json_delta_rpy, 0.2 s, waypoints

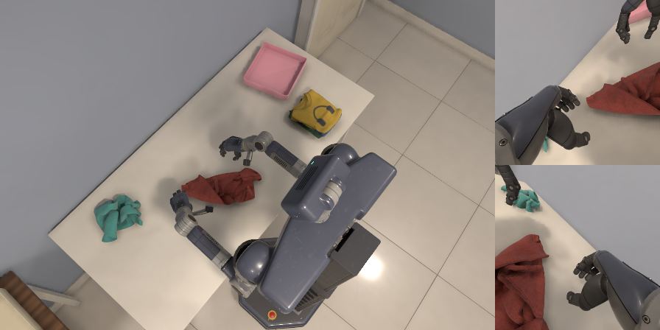R 520 -153 134, 10 13 -99, 93 33 14, 37, tips 15 21 125, 21 73 126, 4 72 125, -12 73 121, -28 75 109. L 503 138 136, 10 -14 -99, -89 43 -15, 57, tips 15 -11 124, 21 -83 125, 4 -83 125, -13 -84 121, -28 -85 109. Base. Camera -15 397 1747, 25 -32 -91, -76 -65 2

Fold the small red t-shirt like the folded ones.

{"right": {"position": {"x": -0.6, "y": -2.3, "z": -0.6}, "rotation": {"roll": 0.0, "pitch": 0.1, "yaw": 1.5}, "grip": 0.43, "thumb": {"thumb_x": 0.0, "thumb_y": -3.0, "thumb_z": 0.0}, "index": {"index_x": 0.0, "index_y": 3.0, "index_z": 0.0}, "middle": {"middle_x": 0.0, "middle_y": 4.0, "middle_z": 0.0}, "ring": {"ring_x": 0.0, "ring_y": 4.0, "ring_z": 0.0}, "little": {"little_x": 0.0, "little_y": 4.0, "little_z": 0.0}}, "left": {"position": {"x": 9.5, "y": -17.1, "z": -1.6}, "rotation": {"roll": 1.0, "pitch": 0.3, "yaw": -2.5}, "grip": 0.52, "thumb": {"thumb_x": 0.0, "thumb_y": -5.0, "thumb_z": 0.0}, "index": {"index_x": 0.0, "index_y": 5.0, "index_z": 0.0}, "middle": {"middle_x": 0.0, "middle_y": 4.0, "middle_z": 0.0}, "ring": {"ring_x": 0.0, "ring_y": 5.0, "ring_z": 0.0}, "little": {"little_x": 0.0, "little_y": 5.0, "little_z": 0.0}}, "base": {"forward": -0.1, "left": 0.1, "turn_left": 0.0}}
